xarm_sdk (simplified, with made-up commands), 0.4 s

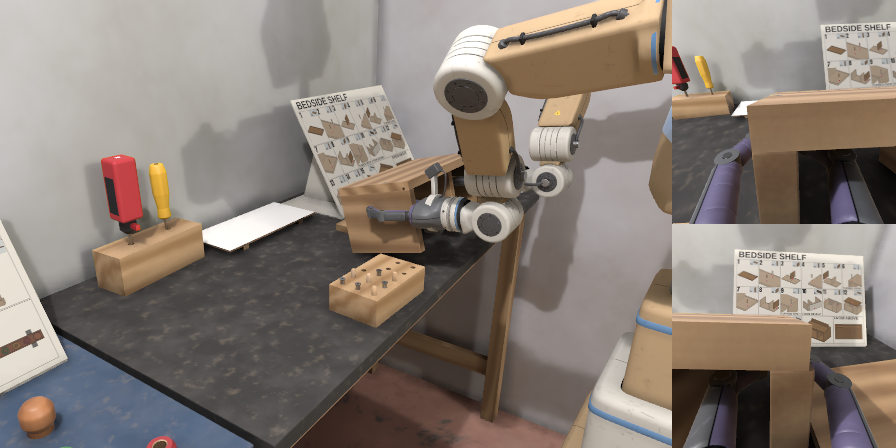R 546 -143 105, 99 0 -14, 0 -100 -1, 8, tips 0 -13 144, 0 12 145. L 544 141 105, 99 0 -15, 0 -100 0, 8, tips 0 11 145, 0 -14 146. Base. Camera 25 926 430, 58 -73 -36, -78 -62 0
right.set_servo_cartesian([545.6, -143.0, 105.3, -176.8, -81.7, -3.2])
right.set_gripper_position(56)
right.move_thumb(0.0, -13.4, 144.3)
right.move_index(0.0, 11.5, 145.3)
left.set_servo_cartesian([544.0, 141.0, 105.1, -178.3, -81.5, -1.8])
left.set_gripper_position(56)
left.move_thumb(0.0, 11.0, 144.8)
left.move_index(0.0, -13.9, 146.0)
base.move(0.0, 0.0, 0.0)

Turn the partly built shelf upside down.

right.set_servo_cartesian([527.9, -143.7, 93.4, -177.4, -81.8, -2.8])
right.set_gripper_position(0)
right.move_thumb(0.0, 23.2, 119.4)
right.move_index(0.0, -38.2, 102.0)
left.set_servo_cartesian([526.6, 141.8, 93.4, -178.6, -81.6, -1.4])
left.set_gripper_position(0)
left.move_thumb(0.0, -25.7, 117.8)
left.move_index(0.0, 38.9, 100.1)
base.move(-0.1, -0.2, 0.0)
